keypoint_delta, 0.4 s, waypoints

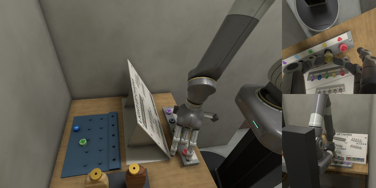R 204 562 396, -2 100 -5, -29 -5 -96, 22, tips 0 -24 158, 30 95 176, 0 21 160, -30 95 176. Base. Camera 1451, 3 64 77, 100 -4 0

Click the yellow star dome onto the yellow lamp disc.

R509522497479498492487500520t500508496i500500500m500487494r500500500 B500500500
